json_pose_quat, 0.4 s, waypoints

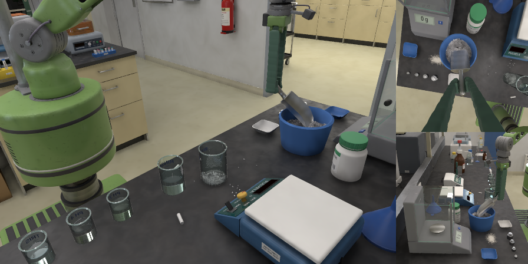R 612 -489 205, -1 1 -100, -95 -31 1, 18. Camera -142 -1017 547, 54 68 -49, 76 -65 -7
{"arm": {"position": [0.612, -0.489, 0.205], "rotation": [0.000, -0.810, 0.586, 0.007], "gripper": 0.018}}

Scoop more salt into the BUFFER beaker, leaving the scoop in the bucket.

{"arm": {"position": [0.614, -0.496, 0.162], "rotation": [-0.032, -0.809, 0.586, -0.044], "gripper": 0.000}}
